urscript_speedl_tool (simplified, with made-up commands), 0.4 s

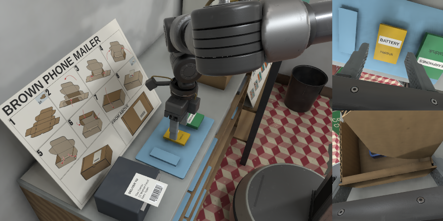R 249 650 976, -33 68 -65, -89 0 45, 105. L 49 622 569, -4 100 -8, 44 9 89, 58. Base. Camera 1524, 2 70 72, 100 -2 0

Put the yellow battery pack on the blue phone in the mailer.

right: speedl(in_tool([0.000, 0.000, 0.000, 0.00, 0.00, 0.00]), a=5)
right: rq_move(31)
left: speedl(in_tool([0.004, 0.005, 0.049, 0.00, 0.00, 0.00]), a=5)
left: rq_move(120)
set_base([0.000, 0.000, 0.000])
